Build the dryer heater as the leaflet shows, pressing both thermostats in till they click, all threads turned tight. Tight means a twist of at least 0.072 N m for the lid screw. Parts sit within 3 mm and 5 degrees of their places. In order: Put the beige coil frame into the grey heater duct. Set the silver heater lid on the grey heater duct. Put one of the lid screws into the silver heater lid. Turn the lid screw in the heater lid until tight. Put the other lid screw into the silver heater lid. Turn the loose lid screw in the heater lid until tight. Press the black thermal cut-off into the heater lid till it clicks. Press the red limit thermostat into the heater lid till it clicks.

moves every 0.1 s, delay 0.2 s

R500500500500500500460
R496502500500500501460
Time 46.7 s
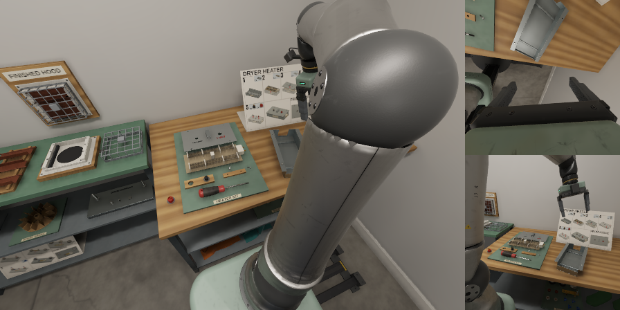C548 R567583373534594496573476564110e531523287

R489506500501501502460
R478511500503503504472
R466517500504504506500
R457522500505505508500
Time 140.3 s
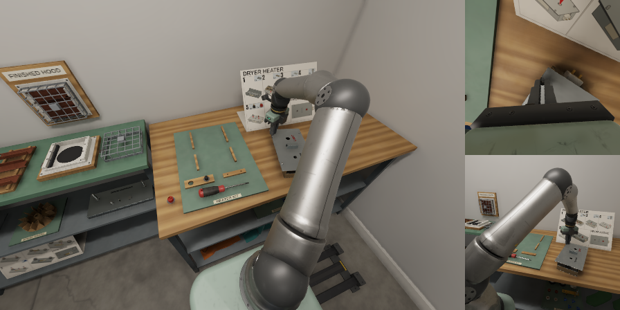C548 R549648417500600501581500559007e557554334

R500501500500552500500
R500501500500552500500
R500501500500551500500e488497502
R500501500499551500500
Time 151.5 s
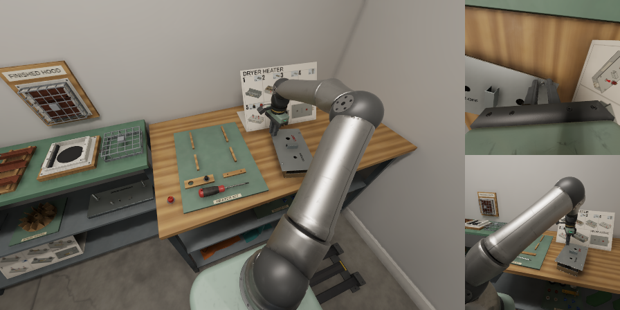C548 R549648417500600500446500584017e568561333

R499500500501455500490
R500500500500492500500
R500500500500531500500e495496500
R500501500500549500497
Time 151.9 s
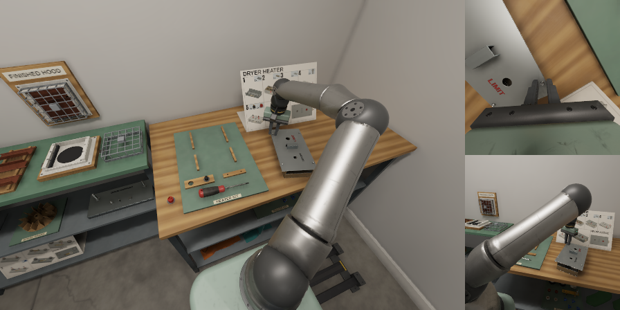C548 R549648417500600501403500524008e573565333

R500501500500553500500
R500501500500553500500
R500501500500552500500
R500501500500552500500
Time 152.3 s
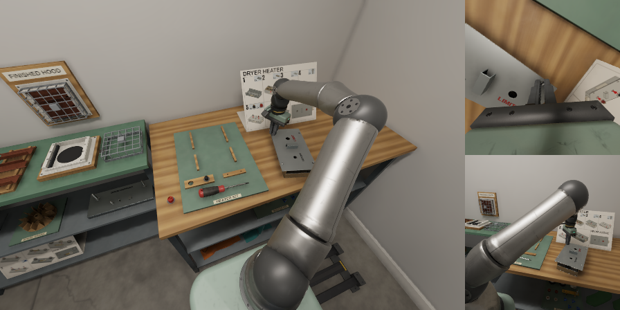C548 R549648417500600500443500582007e568561333

R500501500500552500500e488493501
R500501500500552500500
R500501500500552500500
R500501500500552500500
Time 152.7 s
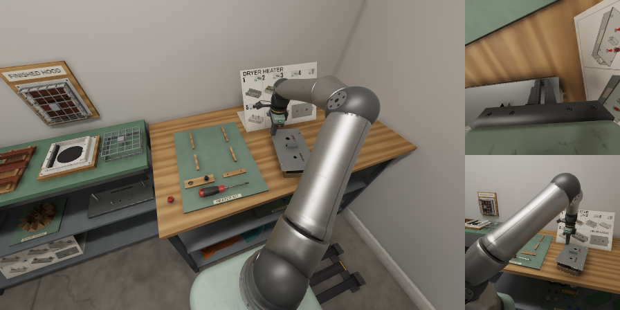C548 R549648417500600501518500598007e562557333

R500501500499552500500
R500501500499552500500
R500500500500552500500e488495501
R500501500500552500500
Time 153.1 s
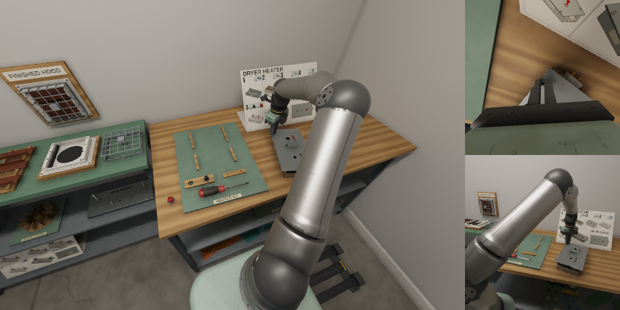C548 R549648417500600500577500564007e557555334

R500501500500553500500
R500501500500553500500
R500500500500552500500
R500501500500552500500
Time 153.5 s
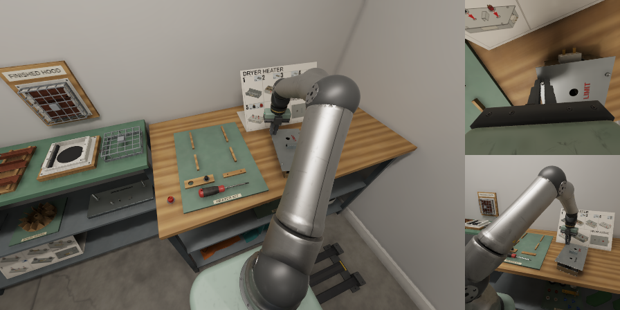C548 R549648417500600500598500480007e549552335

R500501500500552500500e488498502
R500500500499552500500
R500500500499552500500
R500500500500552500500
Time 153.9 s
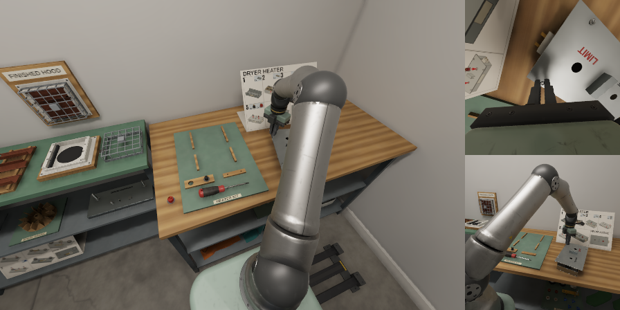C548 R549648417500600500554500416007e543551336

R500500500500552500500
R500500500500552500500
R500500500500552500500e488500502
R500500500500552500500
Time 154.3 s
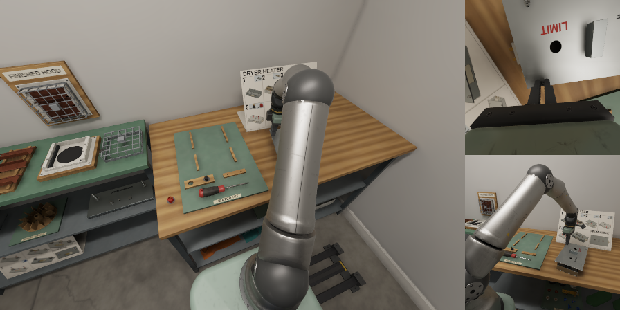C548 R549648417499600500488500401007e538550336

R500500500500552500500
R500500500500553500500
R500500500499549500500
R500500500499530500500
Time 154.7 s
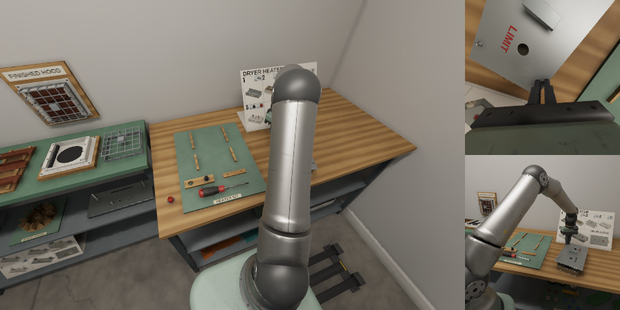C548 R549648417499600501415500447007e530551337

hold
hold
R500500500500500500500
hold
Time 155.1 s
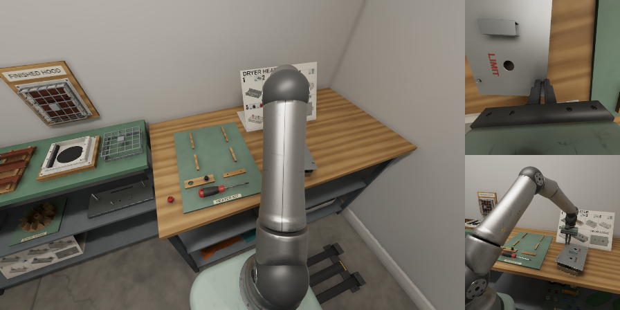C548 R549648417499600500402499481007e528551338

R500500500500496500509
R500500500500478500500e509498498
R500501500500459500500
R500500500501450500500
R499500500501448500500
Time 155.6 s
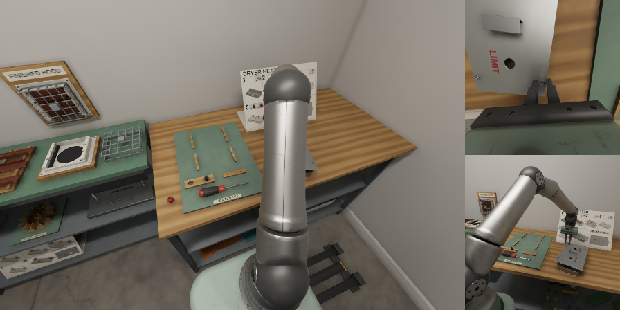C548 R549648417500600500405499468016e530551338

R500500500500448500500
R501501500500449500500
R500500500500449500500e517501497
R500500500500449500500
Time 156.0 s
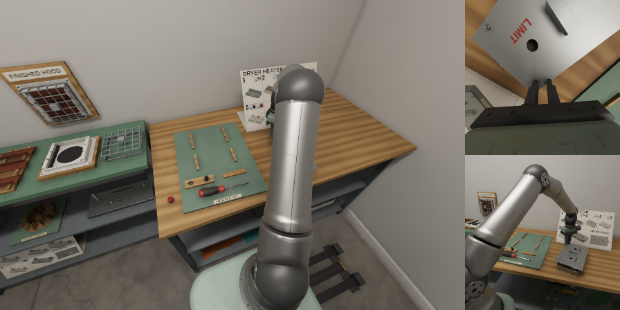C548 R549648417500600500463500407016e537550336

R500500500500448500500
R500500500500448500500
R500500500500449500500
R500500500500449500500
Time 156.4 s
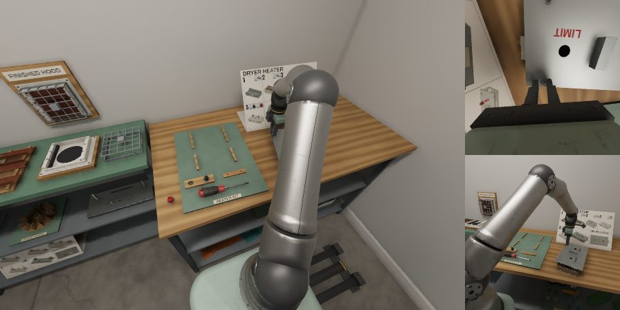C548 R549648417500600500540500408016e543551335

R500500500500448500500e517503498
R500500500500448500500
R501500500500449500500
R500500500500449500500
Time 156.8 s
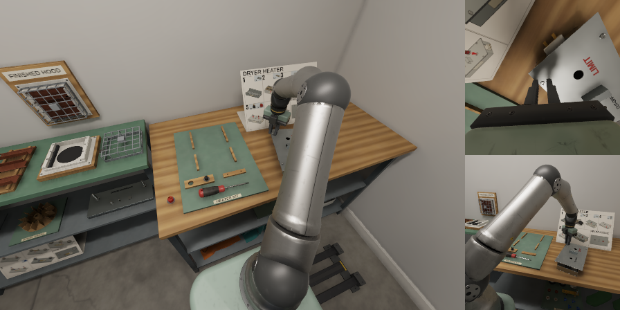C548 R549648417500600500589500454016e548552335

R500500500500449500500
R500500500500448500500
R500500500500448500500e517507498
R500501500500449500500
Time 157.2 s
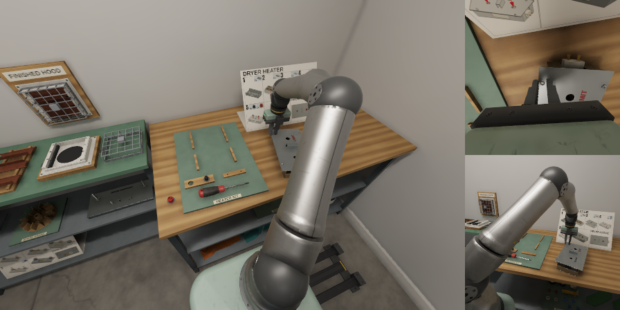C548 R549648417500600500592500539016e555554334

R500500500500449500500
R499500500500449500500
R500500500501448500500
R500500500500448500500e516509499
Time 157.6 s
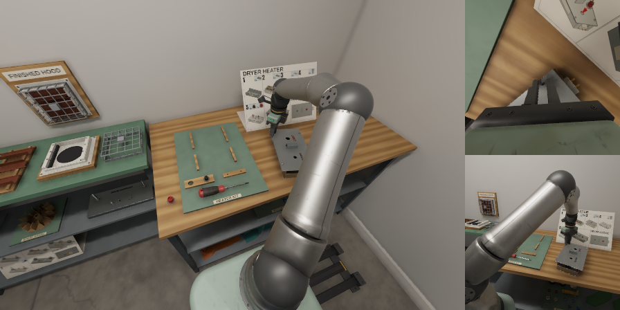C548 R549648417500600500537500593016e562557334

R500501500500449500500
R500501500500449500500
R500500499500448500500
R500500500500449500500
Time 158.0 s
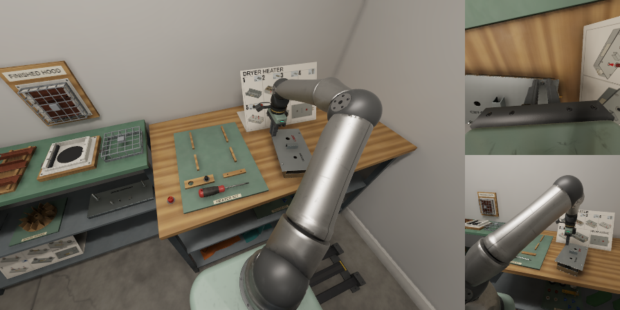C548 R549648417500600500470500595016e567560333

R500500500500449500500e514513500
R500500500500455500484
R501500500500492500500
R500500500500531500500
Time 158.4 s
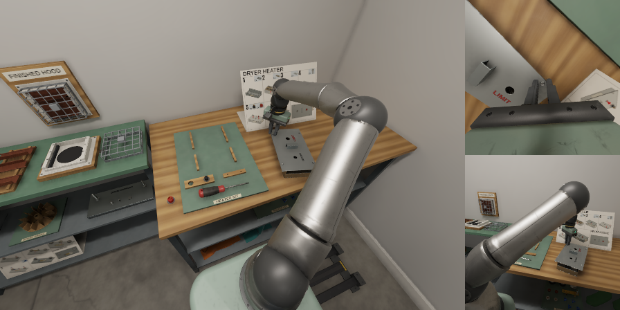C548 R549648417500600500408500539013e574566333

R500500500500548500500
R500500500500552500500
R500500500500552500500e489491500
R500500500500552500500
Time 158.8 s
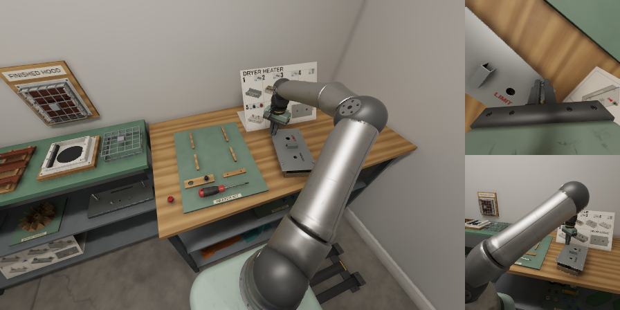C548 R549648417500600500432500574007e569561333

R500500500500552500500
R500500500500551500500
R500500500499551500500
R500500500499552500500
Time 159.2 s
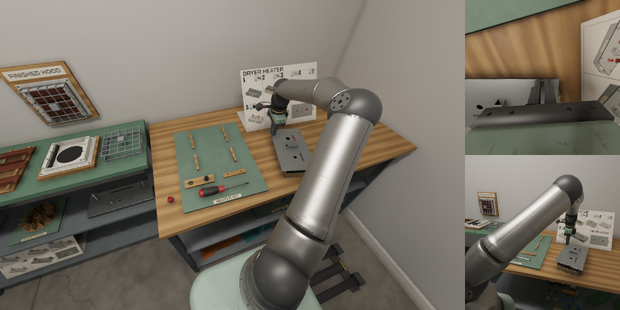C548 R549648417499600500495499600007e565559333

R500500500500551500500e488494501
R500500500500551500500
R500500499499552500500
R500500499499552500500
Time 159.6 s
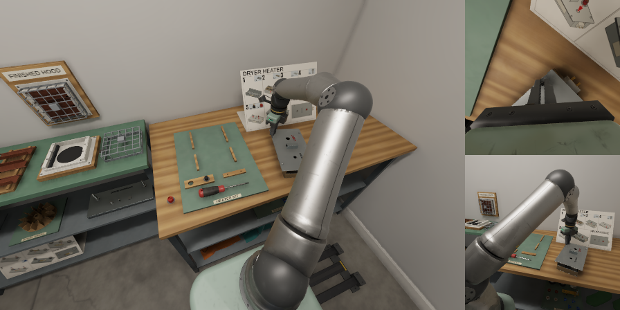C548 R549648417499600501567500575007e559555334

R500500499499551500500
R500500499499551500500
R500500499499551500500e488497502
R500500499500552500500
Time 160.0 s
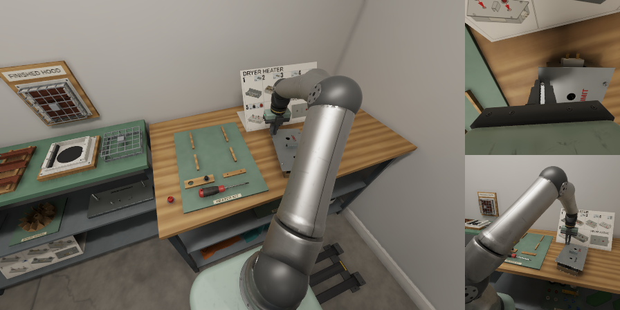C548 R549648417499600500600501496007e550552334

R500500499500552500500
R499500499499552500500
R499500499499551500500
R499500500499551500500e489499502
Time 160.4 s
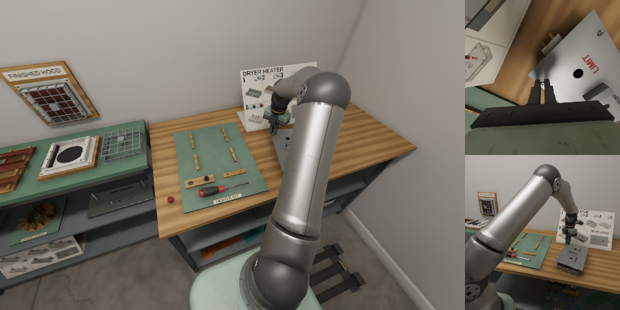C548 R549648417500600501568501426007e544551335

R499500500500551500500
R499500500500552500500
R499500500500551501500
R499500500500548501500
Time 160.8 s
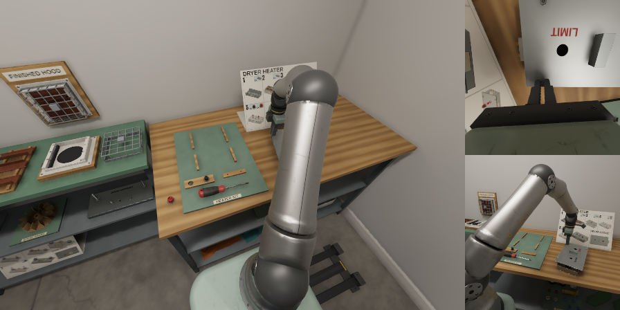C548 R549649417500600500506500400007e540551336

R499500500500530500500
R499500500500511500500
hold
hold
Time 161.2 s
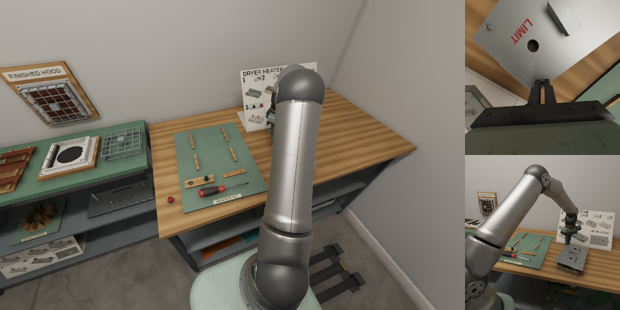C548 R549648417500600500444500417007e534550337

R499500500500521500500
R499500500500543500500
R500500500500551500500
R500500500500549500500e490502502
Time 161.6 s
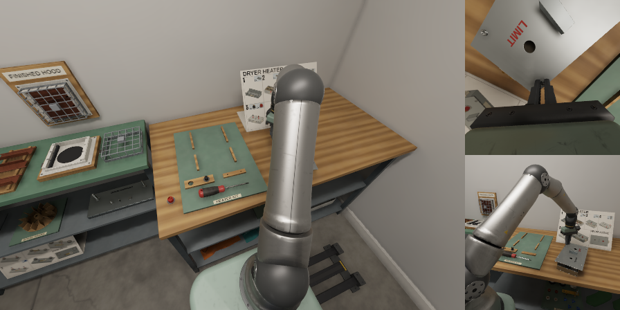C548 R549648417500600500434500425007e533550337

R500500500499531500500
hold
R500500500500502500500
hold
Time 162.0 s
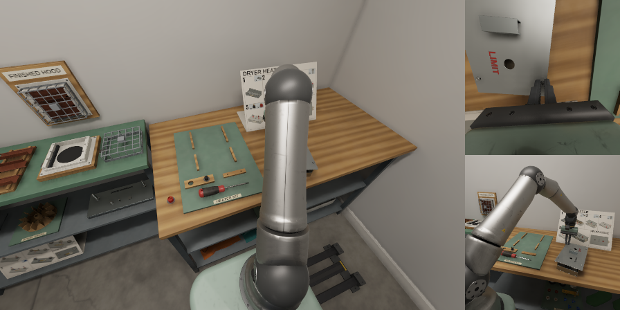C548 R549648417500600500402500481007e529551338

R500500500500500500515
hold
hold
hold
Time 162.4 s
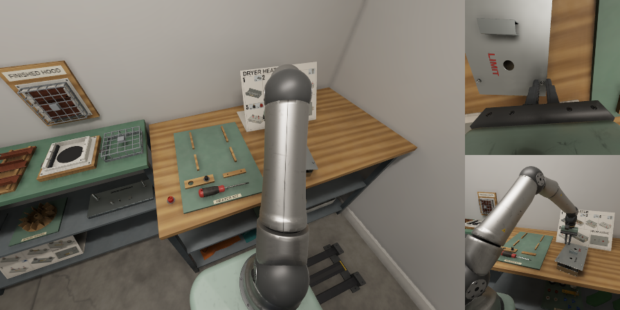C548 R549648417500600500402500481022e529551338

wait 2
R500496499
R499492499500498500511
R496487496500492500500
R491484492499483500500
R486483486498473499500
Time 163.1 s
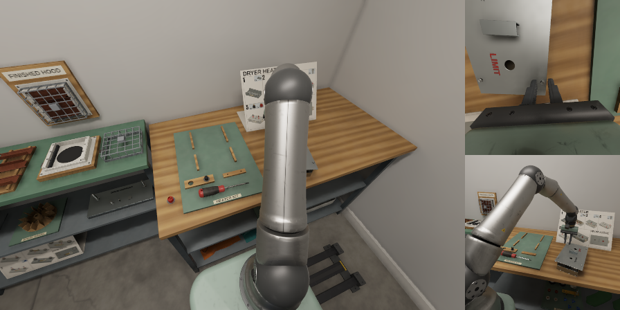C548 R549646417500600500402500479033e529549336

R482486482497464498500
R478489479497459498500
R477491478498458498500
R477493477498457497500
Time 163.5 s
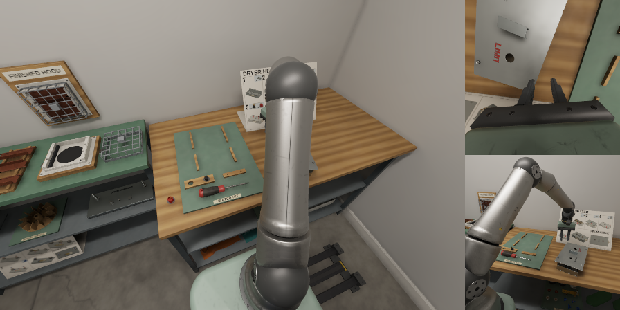C548 R543640411502600498417500444033e528545331

R477494477498456496500
R476495478499456497500
R476496478499456497500
R476497478500456496500
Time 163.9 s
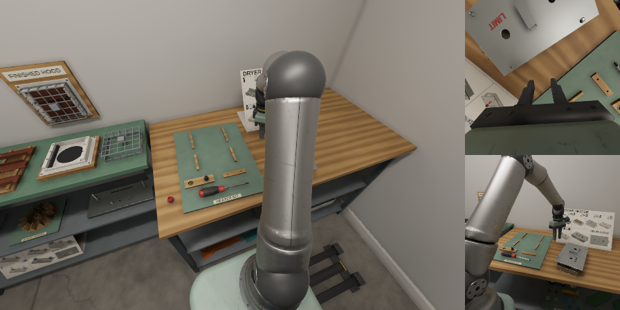C548 R533637401508600498468501405033e525537322

R475498478501455496500e501486475
R475498478501456497500
R476498479501456497500
R475499480502457497500
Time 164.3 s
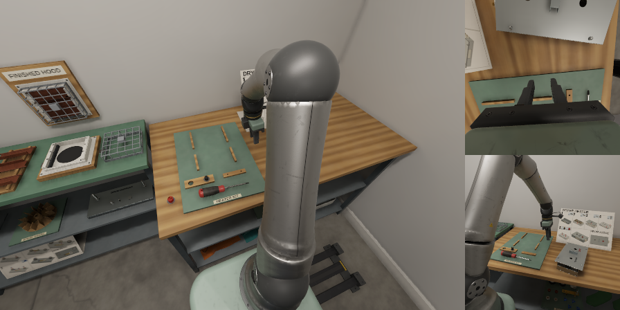C548 R521635391513599507543501410033e524530308

R474499479503458498500
R473500479503457499500
R473500478503456499500
R473501479503455499500
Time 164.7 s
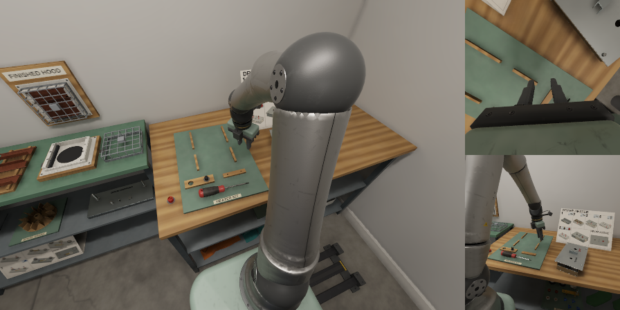C548 R510635381508598519589501455033e524525297

R471501478503455500500
R471502478503455501500
R471503477503455501500
R471504477503455502500
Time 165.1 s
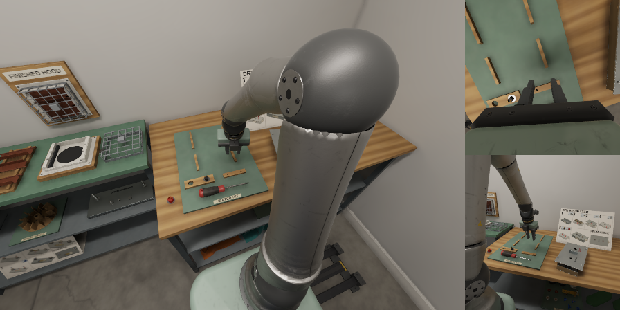C548 R497635372494597525598501522033e524523289

R471505477503456502500
R472507478503457502500
R474509480502460503500
R479511485501469503500
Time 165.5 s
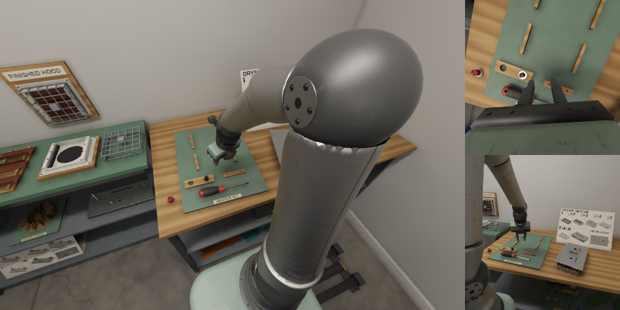C548 R486637363479596520569500572033e524522287

R485512491501479502500e508505519
R491509495500489500500
R496506499500496500500
R498503500
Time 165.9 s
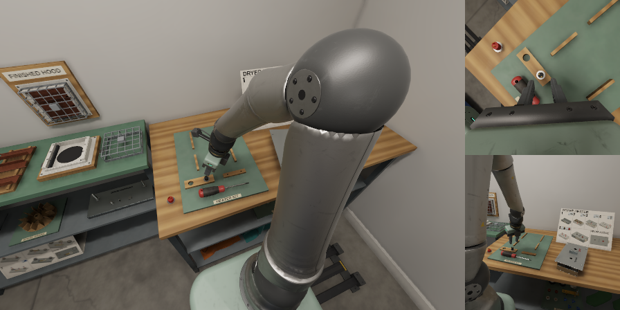C548 R476642356468594509527500596033e527524294

R500502500
hold
hold
hold
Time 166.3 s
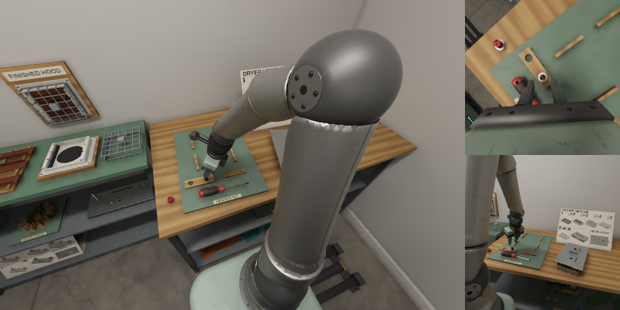C548 R476643356468594509525500597033e527524295

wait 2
R499503500
R498506501
R496511502
R494516502500499500500
R494519501
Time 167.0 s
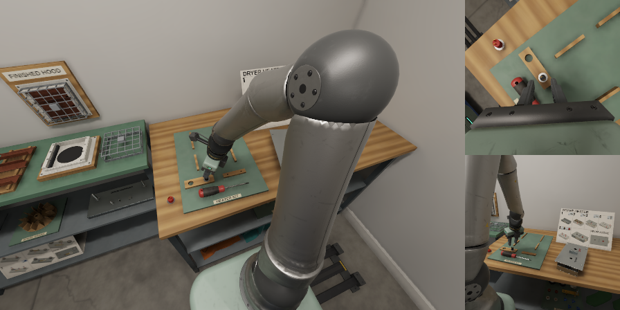C548 R475645356468594509526500597033e528525298

R494518501
R495514501
R496509501
R498505501
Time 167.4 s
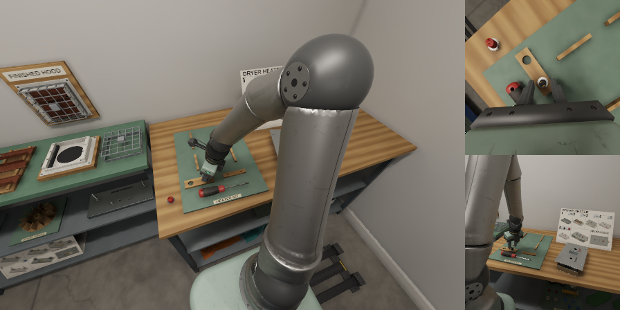C548 R472653357467594508525500597033e527529306

R500503501
hold
hold
R500500500500500500467
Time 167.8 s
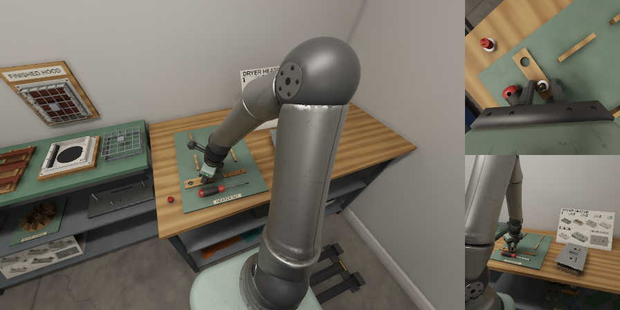C548 R472655357468594508525500597033e527529308

hold
hold
hold
hold
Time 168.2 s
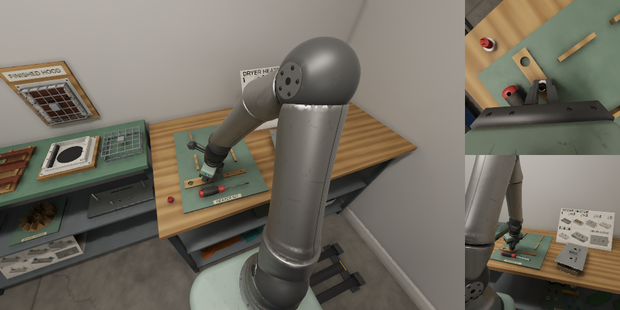C548 R472655357468594508525500597014e527529308

hold
R500497500
R501493500500501500500
R506487502500504500500
R513482504500508500500
R527478508500515500500
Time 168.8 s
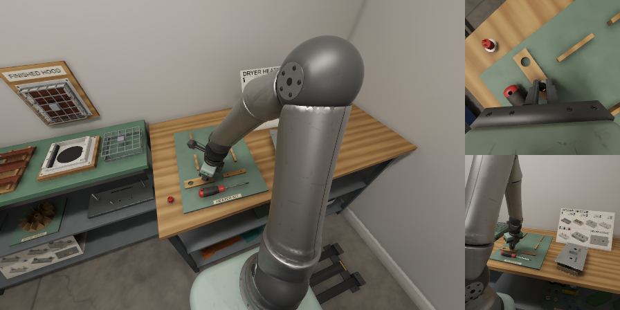C548 R472653357468594509526500597014e527529307

R539478511500522500500
R549481513499527500500
R554484515499530499500
R557486516500531499500
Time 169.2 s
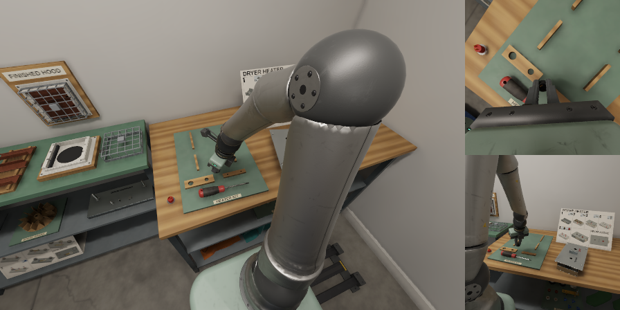C548 R486644361471594517550500586014e528524294

R558488516500531499500
R558490515500531500500
R559492515500530500500
R559493514500530499500
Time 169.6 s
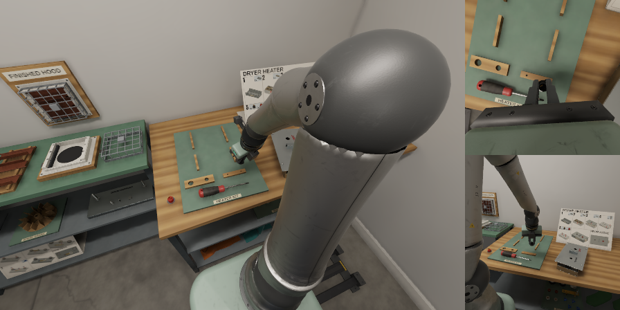C548 R514637369483594529587501549014e528522284

R559495514500530499500
R558496514500530499500
R558498514500530499500
R557500513500530499500
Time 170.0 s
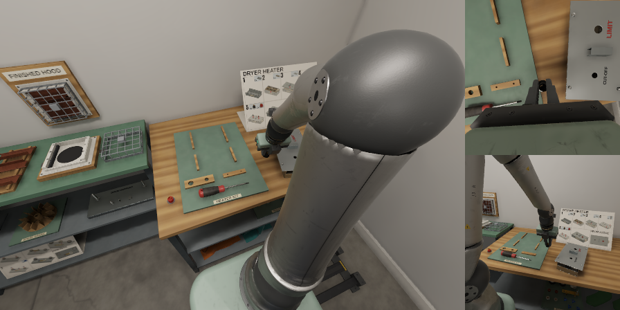C548 R537635374496594533599500511014e530522285

R555503512501529499500
R546508511501524500500
R535511508500518500500
R521513505500511499500
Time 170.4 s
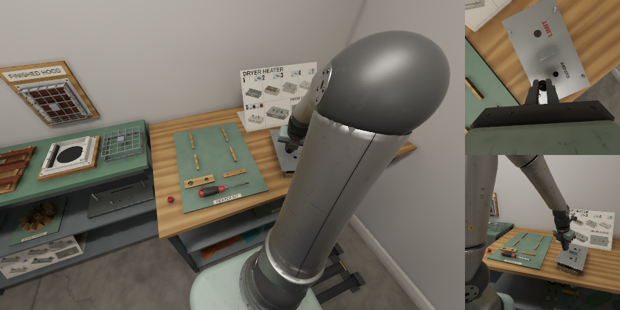C548 R561635379511594532595500468014e534524291

R509512502500505499500
R502509501500502500500
R500506500
hold
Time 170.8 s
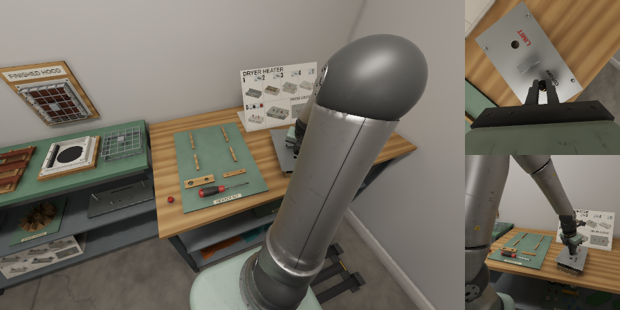C548 R569641381516594529589500454014e537527299

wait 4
R500501500
R500503500
R500506500501500500500
R500508500
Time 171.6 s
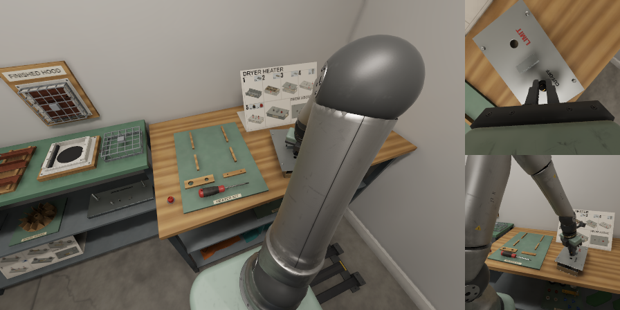C548 R569642381515594529589500454014e537527300

R501508500501501500500
R500507500e504502503
R500506499
R500505500
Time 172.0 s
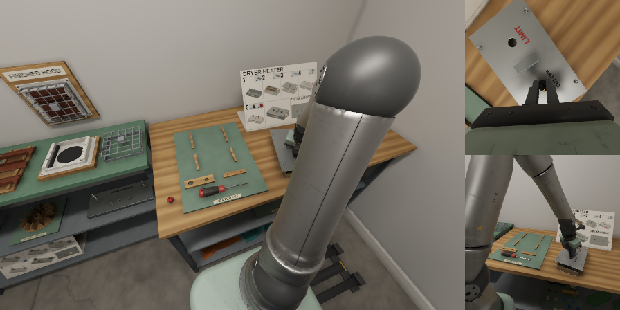C548 R569645381516594530588500453014e539528302

R500504501
R500503500
hold
hold
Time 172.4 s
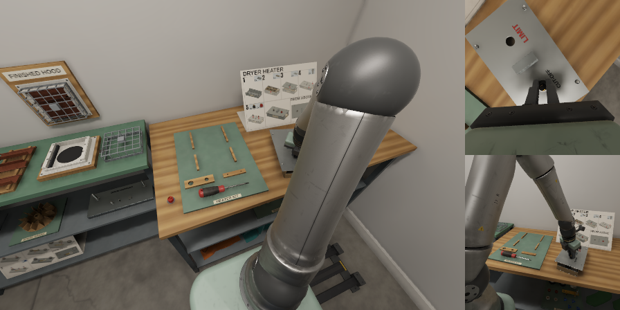C548 R569647381516594531588500453014e539528302

R500504500
R500506500
R500507500
R500509500
R500510500
R500511500499500500500
R500513500
R500514500
hold
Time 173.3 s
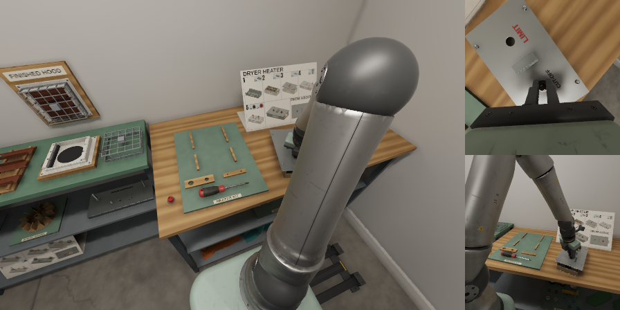C548 R569647382516594531588500453014e539528303

hold
R500509500
R500506500
R500502500
R500500500500500500516
